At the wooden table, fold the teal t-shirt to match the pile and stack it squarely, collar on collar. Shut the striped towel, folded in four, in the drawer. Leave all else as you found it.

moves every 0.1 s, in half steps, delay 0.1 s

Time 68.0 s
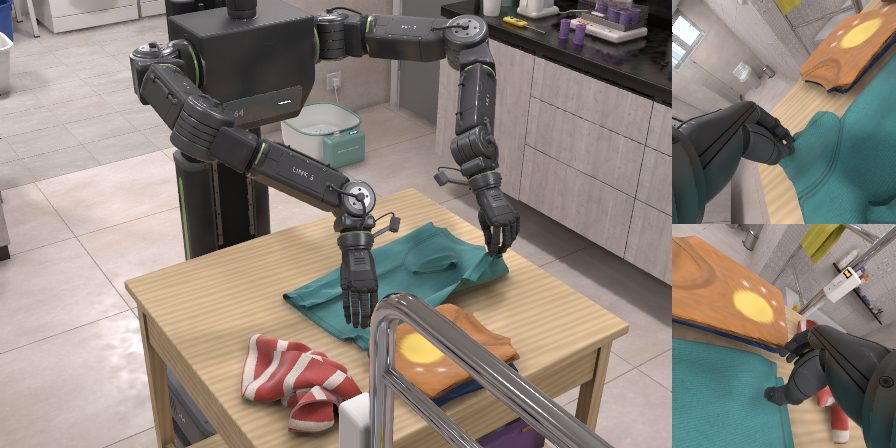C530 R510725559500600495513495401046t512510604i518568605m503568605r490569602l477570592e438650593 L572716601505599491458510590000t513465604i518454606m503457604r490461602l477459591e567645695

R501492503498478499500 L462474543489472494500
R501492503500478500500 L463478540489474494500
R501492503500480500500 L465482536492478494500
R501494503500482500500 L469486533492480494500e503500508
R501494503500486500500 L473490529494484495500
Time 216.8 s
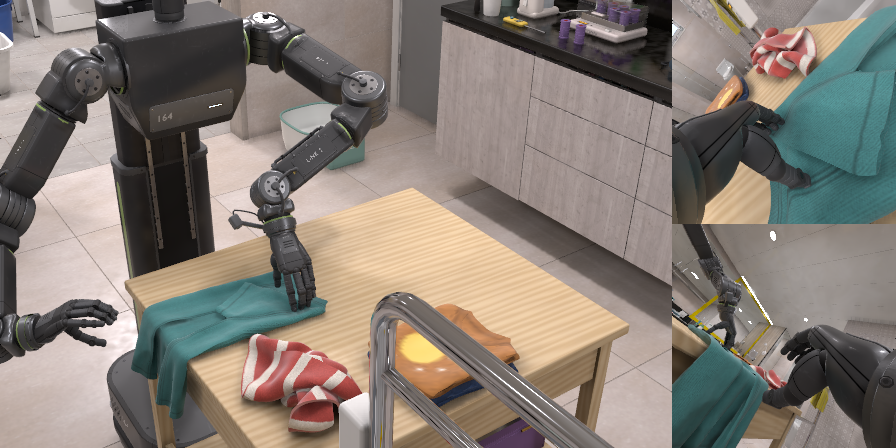C530 R394731557591541499541409499055t512506604i517573605m503573605r489574602l477575592e332706621 L473735589500600498457502590077t514503604i518414605m503414605r489414603l477415587e512665664

L527502521500496500500
L527502521
L531502523e518492518
L530502525501498498500
L532502526
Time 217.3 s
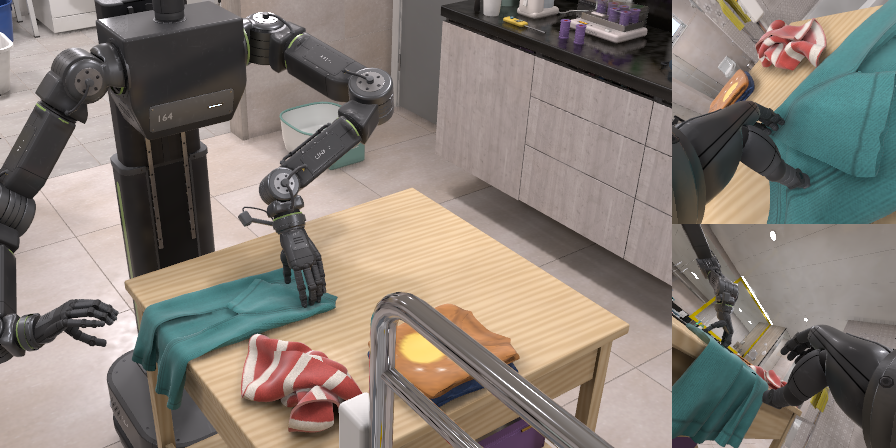C530 R394731557591541499541409499055t512506604i517573605m503573605r489574602l477575592e332706621 L478735593500600498455502589076t513503604i518415605m503414605r489414603l477415587e516665668

L532502526500496500500
L533502527
L535502528500496500500
L537502528
L537502528
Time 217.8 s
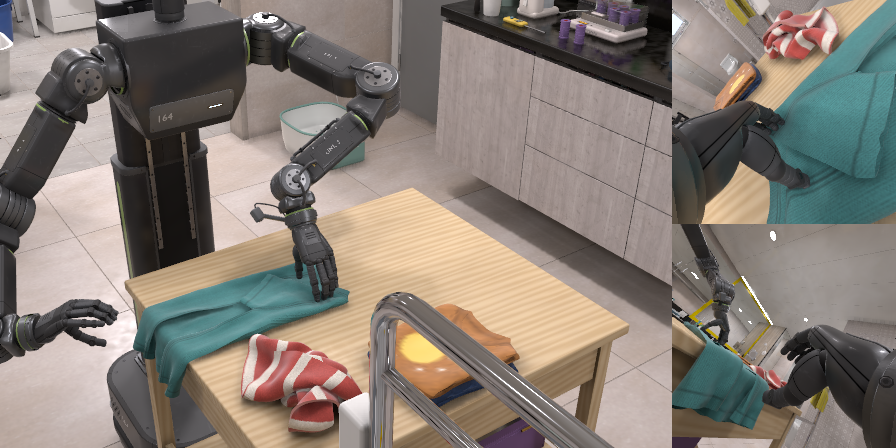C530 R394731557591541499541409499055t512506604i517573605m503573605r489574602l477575592e332706621 L484735597501600498453502588076t513503604i518415605m503414605r489414603l477415587e520664673

L537502528500496500500
L537502528
L536502530500496500500e518492530
L538502531e518488530
L538502531
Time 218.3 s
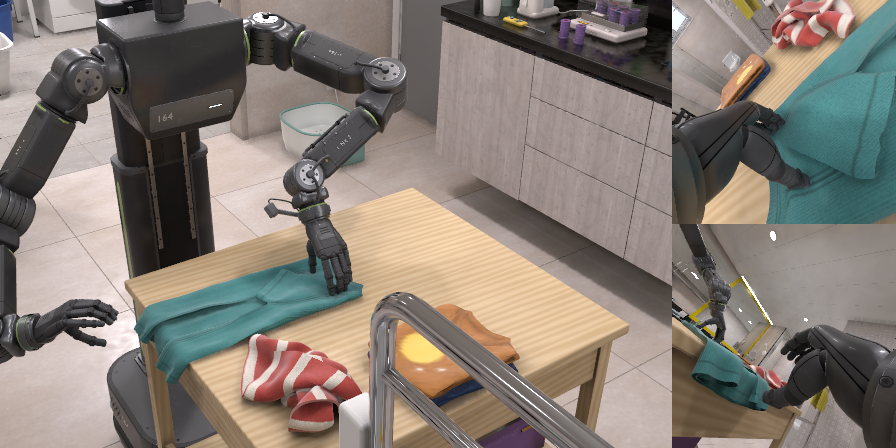C530 R394731557591541499541409499055t512506604i517573605m503573605r489574602l477575592e332706621 L491735602501600498452502587076t513503604i518415605m503414605r489414603l477415587e524663679

L538502531500496500500
L536502530
L536502530m501500500
L536502530500498500500
L536502530500498500500
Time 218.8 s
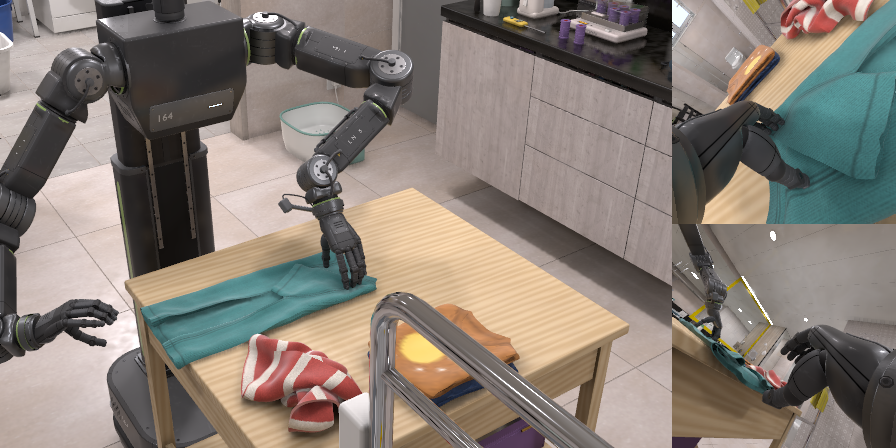C530 R394731557591541499541409499055t512506604i517573605m503573605r489574602l477575592e332705621 L498735607501600498450502586076t513503604i518415605m503414605r489414603l477415587e527661685

L537502528m499500500
L535502528500496500500
L533502528
L533502528
L531502527500498500500
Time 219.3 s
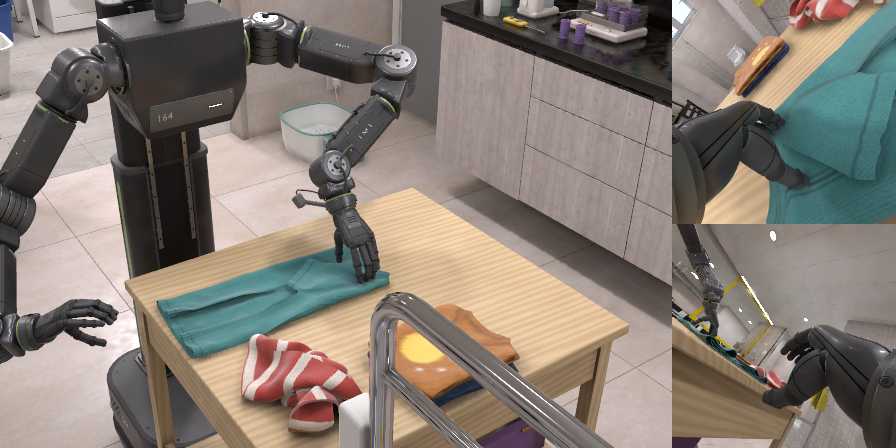C530 R394731557591541499541409499055t512506604i517573605m503573605r489574602l477575592e332705621 L504735612501600498448502586076t513503604i518415605m504414605r489414603l477415587e530661692

L531502527e508492527
L532502526500498500500
L530502525500498500500
L528502524m499501500
L526502523500498500500
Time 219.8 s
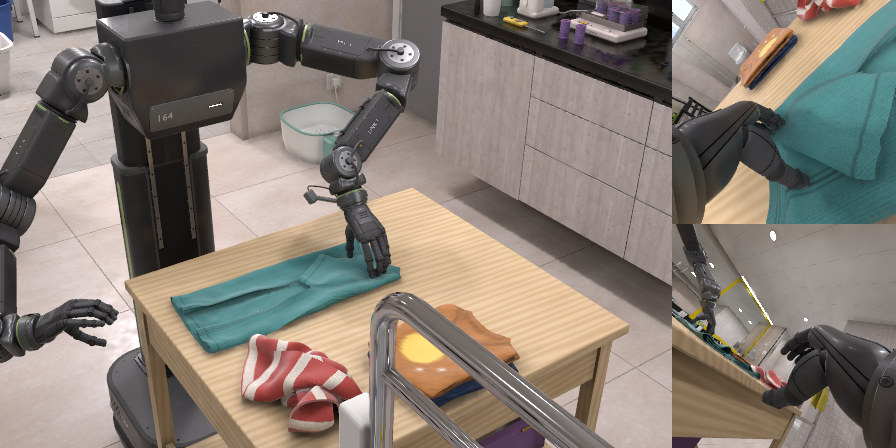C530 R394731557591541499541409499055t512506604i517573605m503573605r489574602l477575592e332705621 L510735617501600498447502585076t513503604i518415605m504414605r489414603l477415587e531659698

L525502522500498500500t499500500
L523502521m499501501
L521502520500498500500
L520502517
L518502516
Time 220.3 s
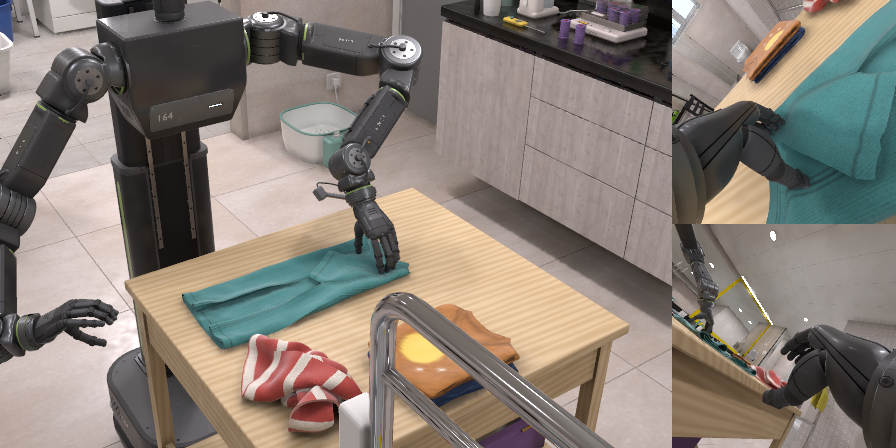C530 R394731557591541499541409499055t512506604i517573605m503573605r489574602l477575592e332705621 L515735620501600498447502584077t513503604i518415605m503414605r489414603l477415587e532659703

L517502516500498500500
L515502515
L513502514t500499500
Lm500501500
hold
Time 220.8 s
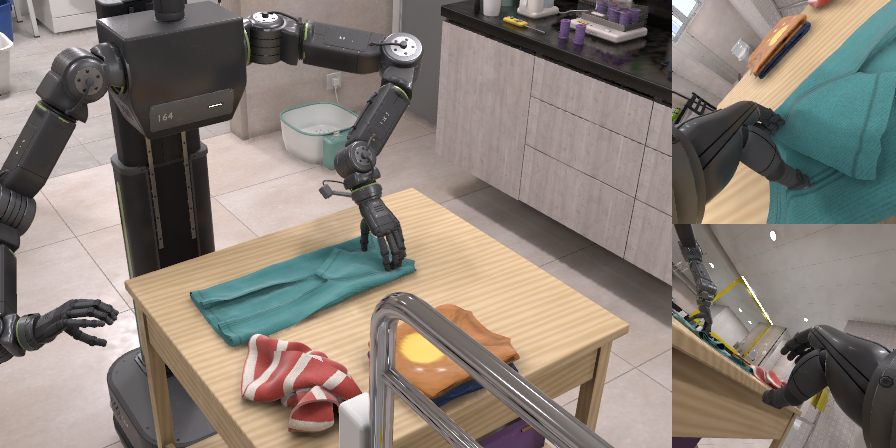C530 R394731557591541499541409499055t512506604i517573605m503573605r489574602l477575592e332705621 L518735623501600498446502584077t513503604i518415605m503414606r489414603l477415587e533659706

hold
hold
hold
R499490502e500494500 L503494504m500500499e500488496
R499478502e500480500 L503482504t499500500e500476496
R501462503e500464500 L501464503e500460496
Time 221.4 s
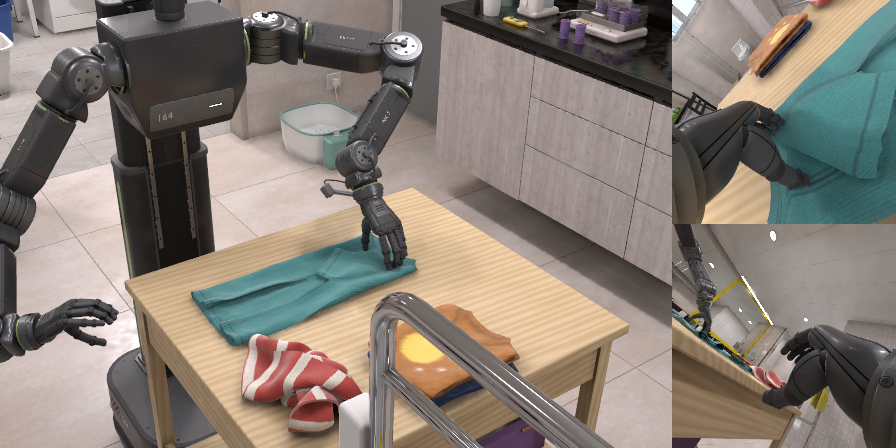C530 R394730557591541499541409499055t512506604i517573605m503573605r489574602l477575592e332705621 L518734623501600499446502584076t513503604i518415605m503415605r489414603l477415587e533658706

R501446503e499452502 L501446503t499501500e501450498
R500434504e496446503 L499434502t500503500m500500501e500442500
R498434504e497444501 L499434502t500503500e500442500
R499438502e500444500 L499438502e500444500
R499442502e501444498 L499442502t500501500e501446498
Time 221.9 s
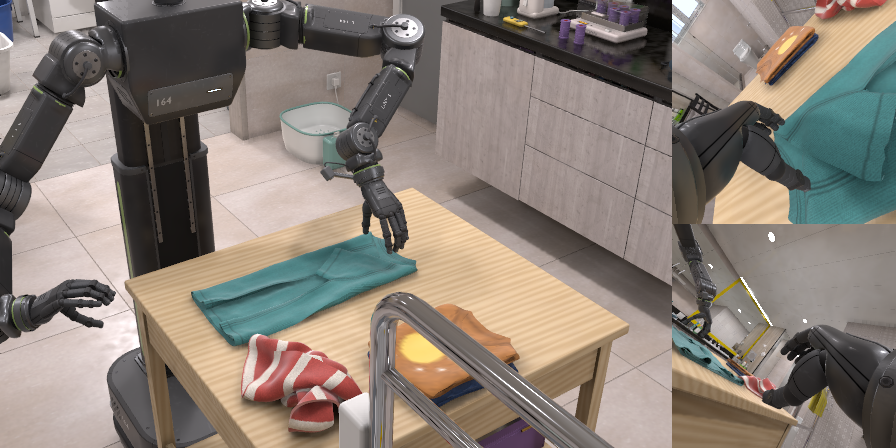C530 R394719557591541499541409500055t512506604i517573605m503573605r489574602l477575592e331696622 L518724623501600499446502584079t513506604i518415605m503414605r489414603l477415587e533648707

R500444500e503444499 L501444503e499446497
R499444502e503444499 L501446503e499446497
R501444503e503444499 L499444502e499444497
R501442503e503444499 L499444502e499444497
R501442503e503444499 L499442502e499444497
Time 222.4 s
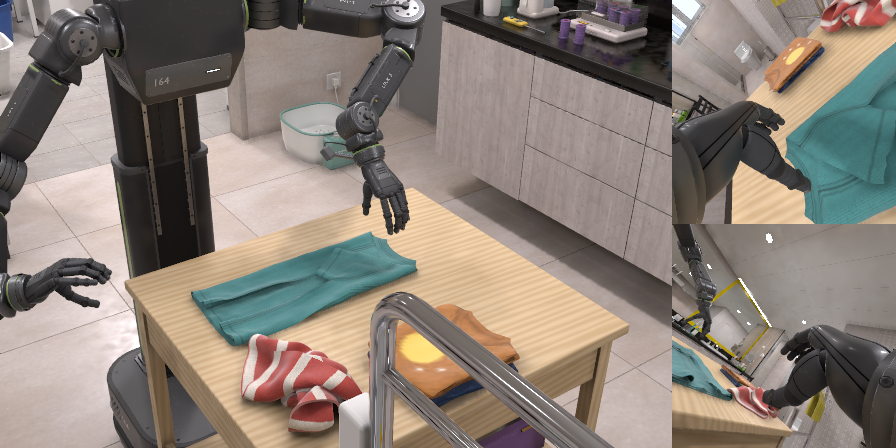C530 R394708557591541499541409499055t512506604i517573605m503573605r489574602l477575592e331685622 L518713623501600499446502584080t512507604i518415605m503415605r489414603l477415587e533637707

R499442502e503444499 L499442502e499444497
R499448502e504444497 L499448502e499448497
R499462502e509452496 L499462502e498456495
Re507468495 L501478503
hold
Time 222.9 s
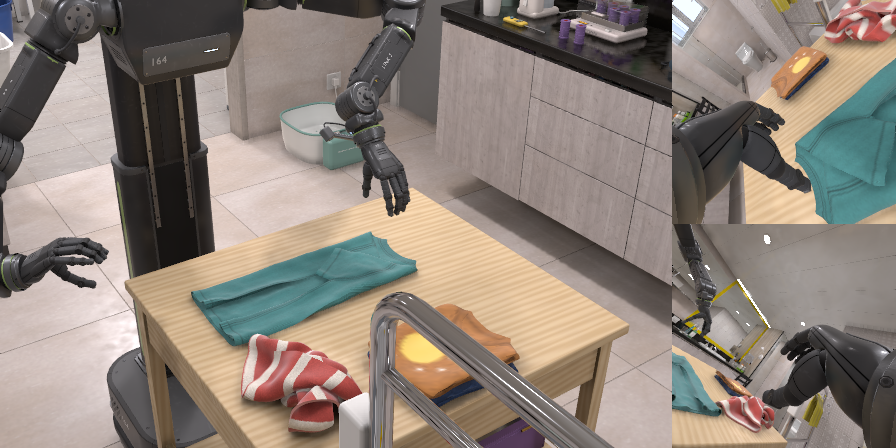C530 R394699557591541499541409499055t512506604i517573605m503573605r489574602l477575592e331674621 L518703623501600498446502584080t512507604i518415605m503415605r489414603l477415587e533627706

R499494502
hold
hold
hold
hold
R501498503 L499498502 B501505500
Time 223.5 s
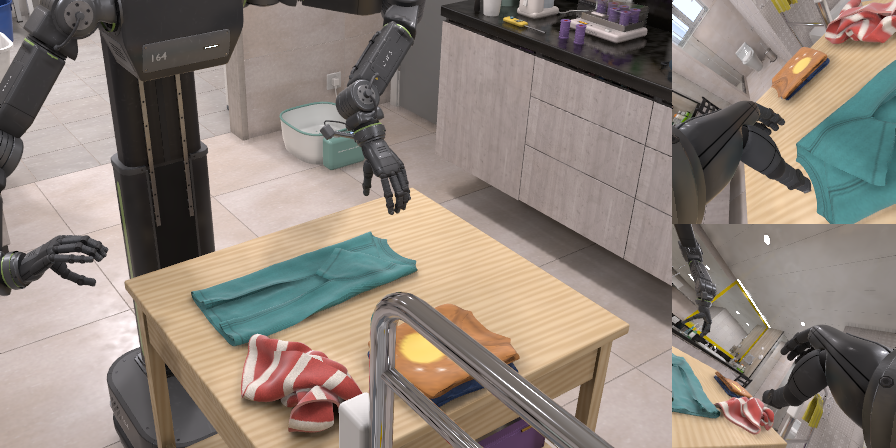C530 R394698557591541499541409499055t512506604i517573605m503573605r489574602l477575592e332672621 L518702623501600499446502584080t512507604i518415605m503415605r489414603l477415587e533625706

B503516500
B505531500
B507543500
B508551501
B509554501
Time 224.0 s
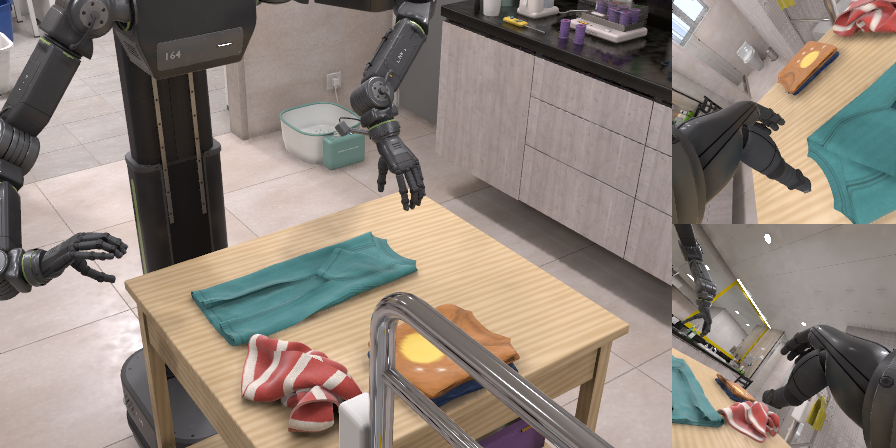C530 R404698562591540499540409499055t512506604i517573605m503573605r489574602l477575592e343673626 L529702628501600499446502584080t512507604i518415605m503415605r489414603l477415587e544625712

B509551500
B507543500
B505530500
B503515500
hold
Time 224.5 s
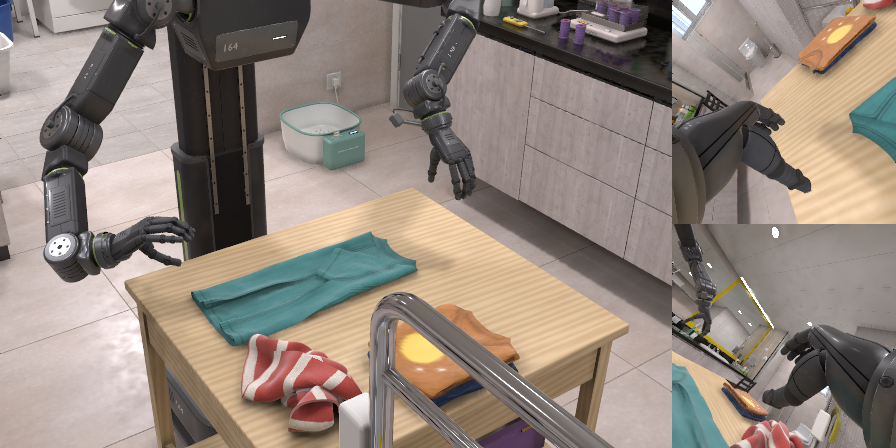C530 R429697573591541499541409500055t512506604i517573605m503573605r489574602l477575592e366672636 L554703639500600498445501584080t512507604i518415605m503415605r489414603l477415587e567625721

hold
hold
hold
hold
R507498508501498503500t500499500i500501500m500501500r500501500l500501500 L501500503500502500500
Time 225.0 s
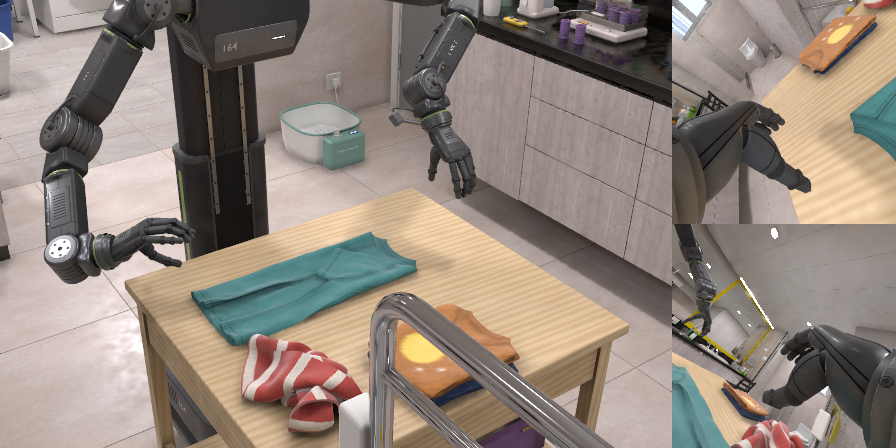C530 R429698572591541499541409499055t512506604i517573605m503573605r489574602l477575592e367672636 L553702638501600499445502584080t512507604i518415605m503415605r489414603l477415587e568625722

R507500508503496506500 L494500499500506500500
R506500510504494509500 L488500498500510500500
R510500512506492510500 L488500498498510499500t500499500
R512500515508490511500 L488502498498512499500
R516500517509490514500t500499500i500501500m500501500r500501500l500501500 L488502498498514499500i500501500m500501500r500501500l500501500
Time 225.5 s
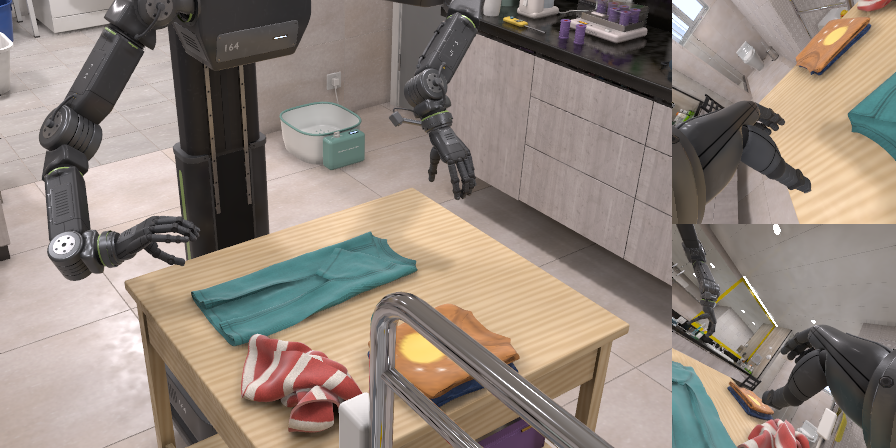C530 R430698574590544503544410499057t512505604i517574605m503574605r489574602l477576592e366672636 L553702638501600499449502586080t512507604i518415605m503415605r489414603l477415587e568625722

R516500517510490515500 L487502495500516500500
R515502519510490516500l500501500 L485502494500516500500t500499500i500501500
R517504520511490517500t500499500 L482504495500516500500m500501500
R517504520512490520500i500501500m500501500r500501500l500501500 L480504494498518499500t500499500i500501500m500499500r500501500l499498499
R518504521514492521500 L480506494497520501500m500501500
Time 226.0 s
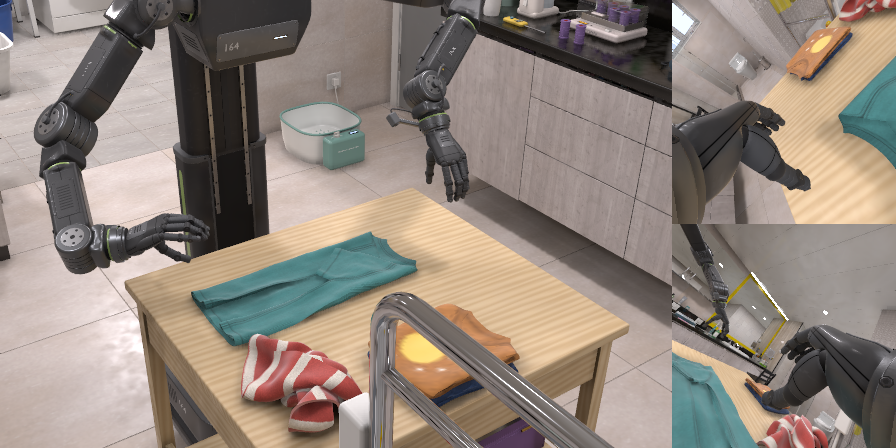C530 R433699577584553512553416496058t512504604i517575605m503575605r489575602l477576591e364670635 L550703637501600498458502591077t513505604i518416605m503416605r489415603l477419589e568625721

R520504522513492523500t500499500i500501500m500501500r500501500l500502499 L479506493497522501500m500502500
R520504522514494525500i500501500 L479506493500522500500r500501500
R518506521513496527500t500498500i500501500m500501500r500501500 L477508492500524500500t500499500i500501500l500498499
R518506521513500527500i500501500 L477508492500524500500
R518506521510502528500i500501500m500502500r500502500e476468490 L475510491498524499500t500499500r500501500l500499500
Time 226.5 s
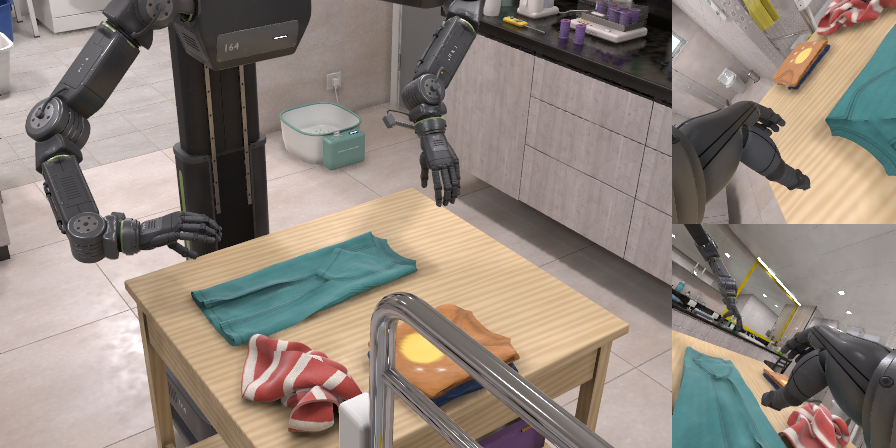C530 R437701581574564522567426492061t512503604i518576605m503576605r489576602l476578590e361666634 L546705635501600497472503596075t513504604i518417605m503417605r489416603l477419589e568626719

R518506521510504532500i500501500 L473510491497526501500m500501500
R517508520508506536500t500499500i500502500l500501500 L473512491499526502500t500499500i500501500r500502500
R517510520510506541500 L473512491500528500500m500501500
R518510518511506544500t500498500m500501500r500501500l500501500 L472512490500528500500t500499500i500501500m500501500e495490470
R518510518513506545500i500501500 L472514490498528499500
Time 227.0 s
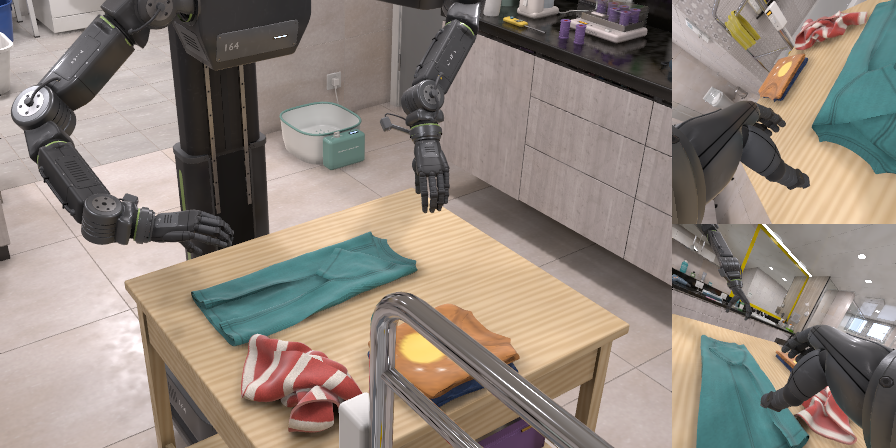C530 R440703585558578525582444485064t512501604i518578605m503578605r489578602l476579590e356659632 L541707633500600497489503599072t513503604i518419605m503418605r489418602l477418589e567626716

R518512518513506545500t500498500i500501500m500502500r500502500l500501499 L472514490500528500500t500499500i500501500m500501500r500501500
R516512517511508544500i500501500 L470516489500528500500l500501501
R515514515511508544500t500498500i500502500m500502500r500502500l500502499 L470516489500530500500m500501500l500501500
R516514513508510540500 L470518489498530499500
R514514512508512536500m500502500r500502500 L470516489497530501500t500499500i500501500m500499500r500501500
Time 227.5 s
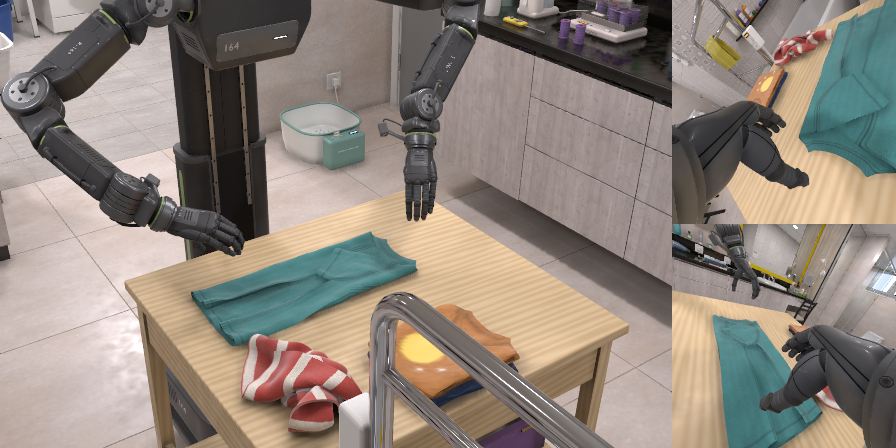C530 R443707588533589531594474478068t512499604i518580605m503580605r489580602l477578590e355651625 L535710630500600497509503600069t513501604i518420605m503419605r489419602l477419589e566625710

R515514510507516531500i500501500l500503499 L470518489499530502500m500501500l499499500
R514516507504518527500t500499500i500501500l500503499 L470516489500530500500m500500499
R515516506500522525500i500501500l500503499 L470518489500530500500m500502500
R516516504498526526500t500498500i500502500m500502500r500501500l500502499 L470518489500528500500r500501500
R517514502493532526500i500501500 L470518489500528500500
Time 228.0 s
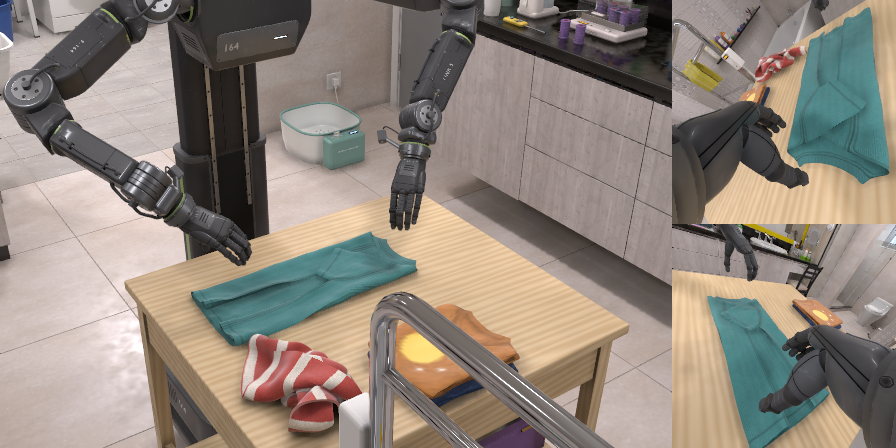C530 R446710590515593532594496467072t512497604i518582605m503581605r489582603l477582589e358648621 L529714627499600497530503595068t513500604i518421605m503420605r489420602l477420590e563623702

R521514500489534526500i500501500r500502500l500502499 L470518489500528500500t500499500i500501500
R522514498486536527500 L471518487500528500500
R521516495487538525500t500499500i500501500m500501500 L473518488500528500500
R522516493486538522500 L472518490500526500500
R520518492487538520500i500501500r500501500 L472518490500526500500m500501500
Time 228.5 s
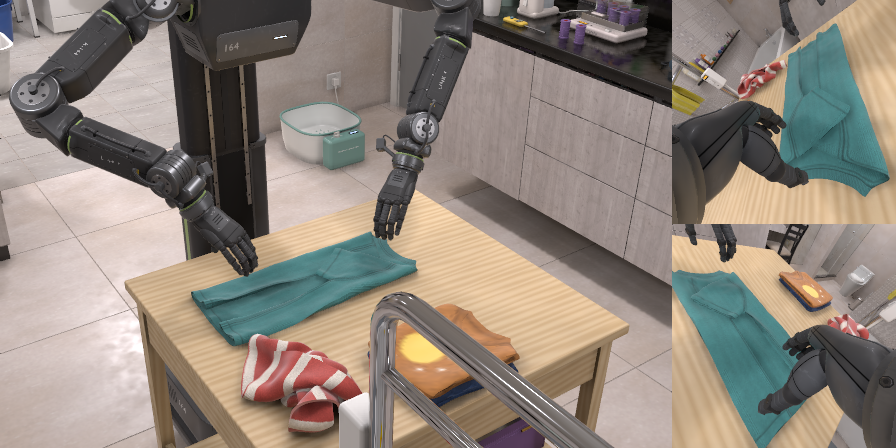C530 R449714589504597525584510446076t512495604i518584605m503583605r489584603l477584588e361650619 L523718625498600497548503588066t513500604i518422605m503421605r489421602l477420590e558620691

R520518492487536516500 L472520490500524500500
R519520494488532514500t500499500m500501500 L473520491500524500500
R520520497490530511500 L474520489498524499500e467512460
R520522497489528508500r500501500l500501499 L476520490499524497500r500501500l500501500e470518466
R520524497489528503500 L478520491501522498500e474520473
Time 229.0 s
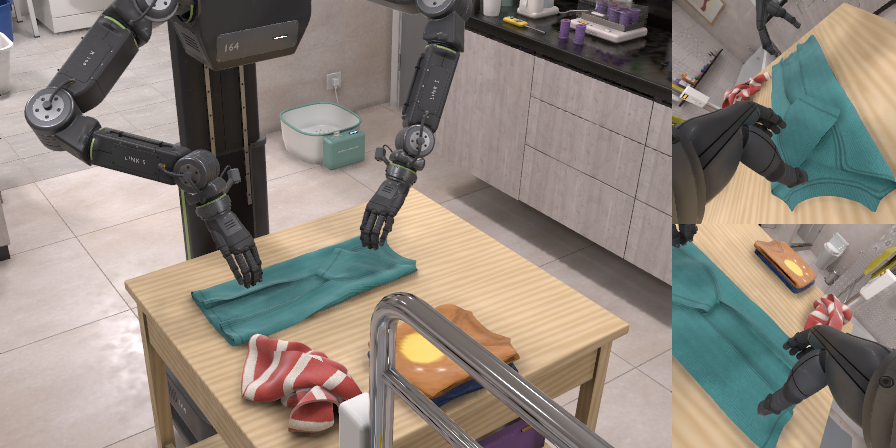C530 R453718587498599517567514427078t512494604i518585605m503585605r489585603l477584588e367657620 L517722622497600497562504578065t513500604i518422605m503422605r489421602l477420590e551620681

R517526498487526502500 L479520493501520498500
R517528498487524500500 L478520495501518498500
R517528498487522500500i500501500 L479518493500518500500
R517528498487522500500 L481516492500516500500
R517526498487520500500e528528510 L483516493500516500500
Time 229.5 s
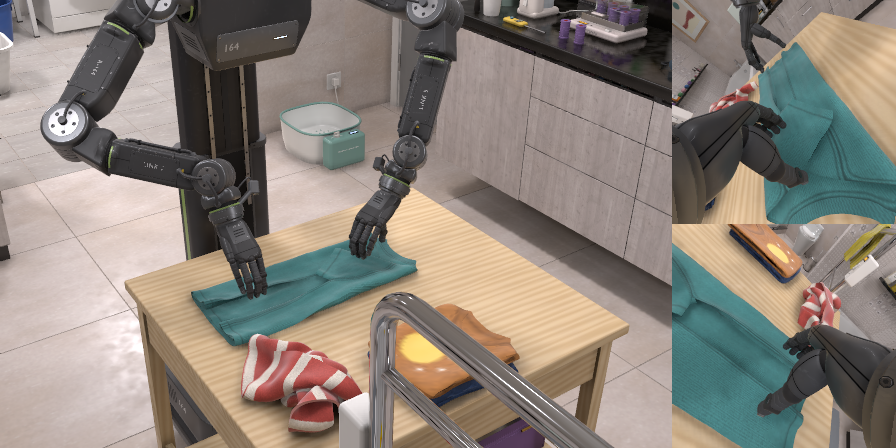C530 R456724586499600510553509416079t512493604i518585605m503585605r489586603l477582589e372664622 L513726620498600498573503569065t513500604i518422605m503422605r489422602l477421590e546623676

R514524498487520500500 L485514494500514500500
R513520500487518500500 L484514496500512500500i500501500
R512518499489516499500 L487512495501512498500
R511516501489512499500 L488510498501510498500
R507510499492508498500
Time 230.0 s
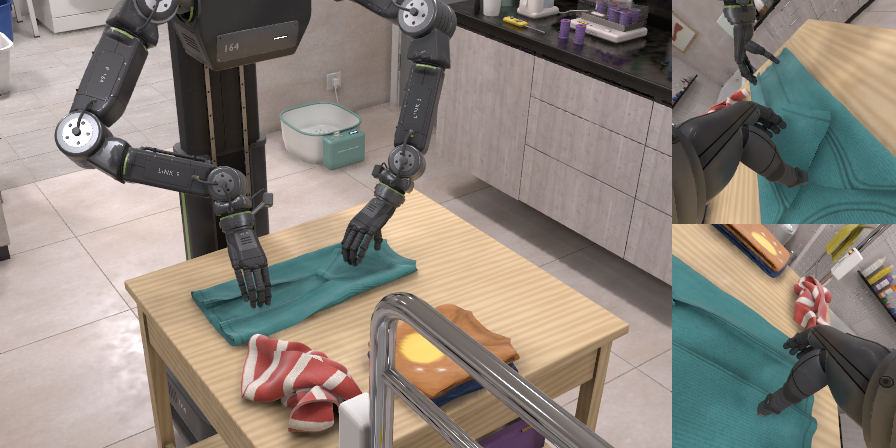C530 R459729585500600502541501409079t512493604i518586605m503585605r489586603l477582589e377670625 L510730618498600499579502561065t513499604i518422605m503422605r489422602l477421590e542626673

hold
R502502501
hold
hold
hold
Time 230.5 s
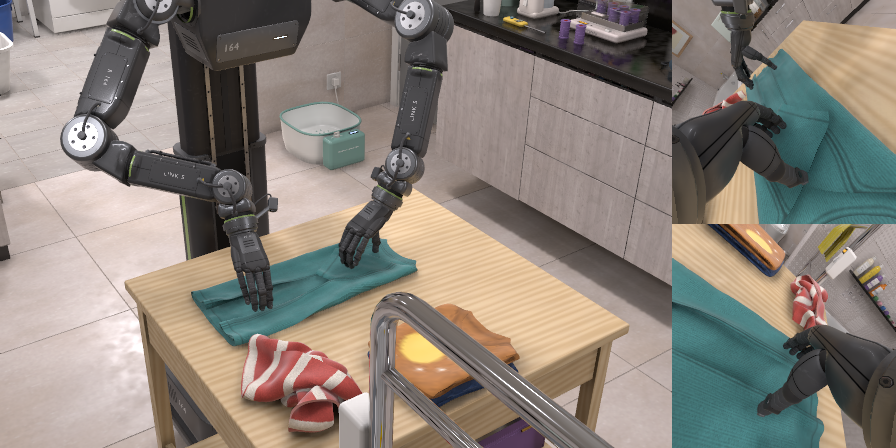C530 R460730585501600498538498407079t512493604i518586605m503585605r489586603l477582589e378672626 L509731618499600499581502559065t513499604i517423605m503422605r489422602l477421590e541627672

hold
hold
R499498502
R497498501
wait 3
R501502503 L499502502
R501508503 L499506502e503516506
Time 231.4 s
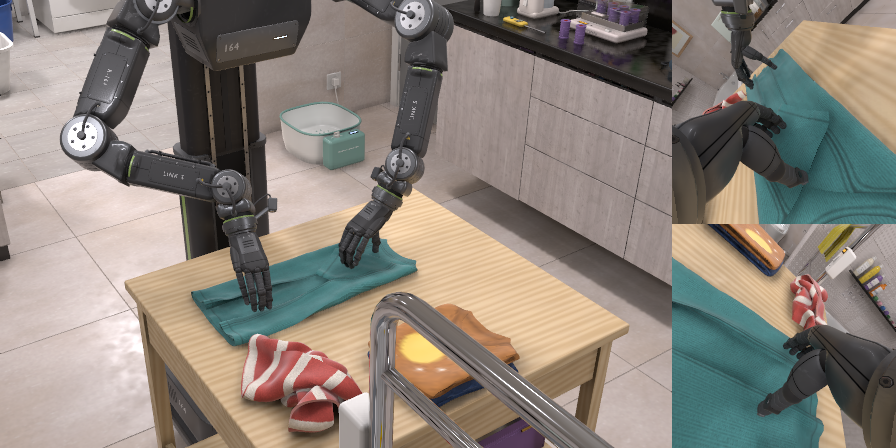C530 R460730584501600498538498407079t512493604i518586605m503585605r489586603l477582589e378671626 L509731618499600499581502559065t513499604i517423605m503422605r489422602l477421590e541627672

R501512503 L499510502
R498516504 L502514501
R498516504 L501516503
R499518502 L501518503
R501516503 L499516502
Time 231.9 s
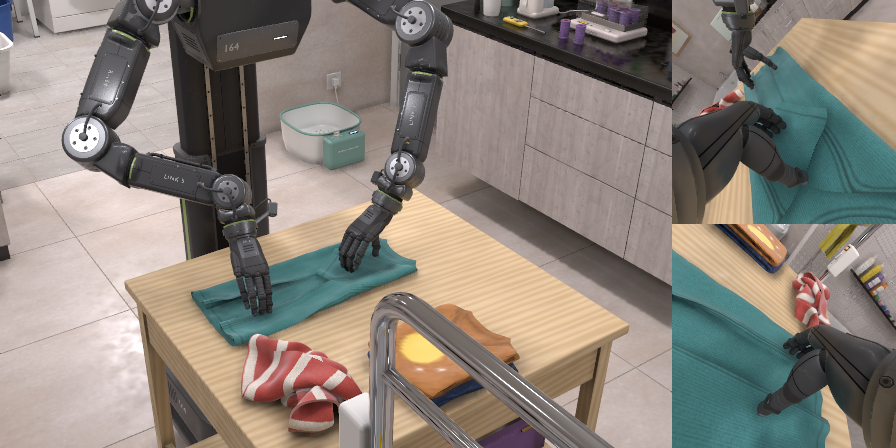C530 R460733584501600498538498407079t512493604i518586605m503585605r489586603l477582589e379672627 L509733618498600499581502559065t513499604i517423605m503422605r489422602l477421590e541630673

R501514503 L499514502e499522506
hold
Rt501500500m501501500
L501506503t499499500
hold
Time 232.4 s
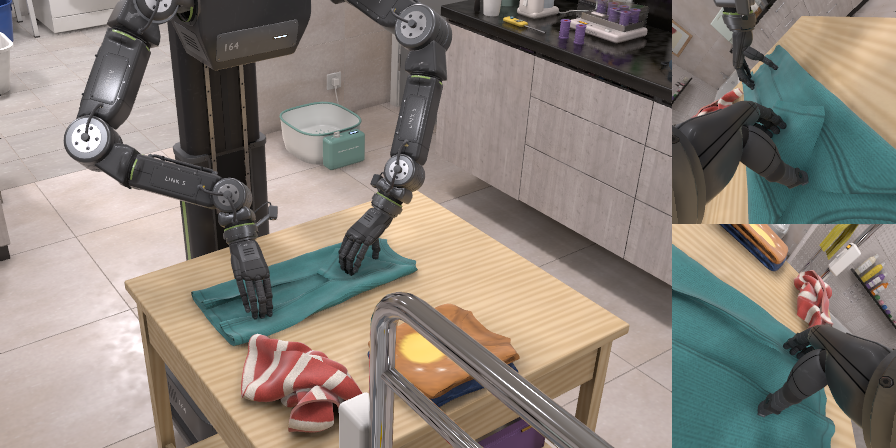C530 R460735585501600498538498407080t512494604i518586605m503585605r489586603l477582589e380673627 L509735618498600499581502559065t513500604i517423605m503422605r489422602l477421590e541633674

Lt499499500i500499500
Rt502500500i500499500
Lt500498500
R501504503 L501506503
R506504505 L505506507i501500500
R512504511t502500500 L511506510500500500500m500501501
R518504514 L517506516t499499501
R522504518t503501500 L521506520e518508518
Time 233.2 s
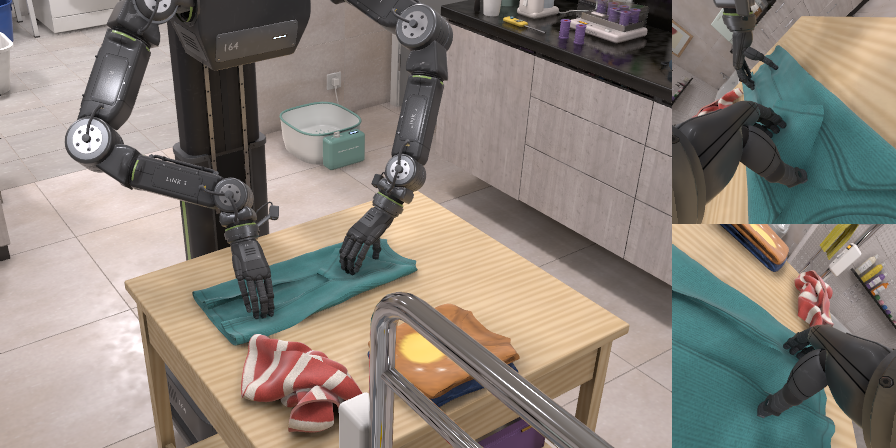C530 R461735585501600498538498407081t512493604i518586605m503586605r489586603l477583589e380673628 L510735618498600499581502559064t513497604i518421605m503420605r489422602l477421590e542633674

R526504520t503502500 L525506522m500503500
R527504521500498500500t503503501i500499501 L525506525t500503500i500501501m500504500
R527504521t503504501 L527506526500498500500
R527504521 L527506526t501505499m500504500
R530504520500496500500 L527506526500496500500t501500500i500502500m500502500r500504500l500504502
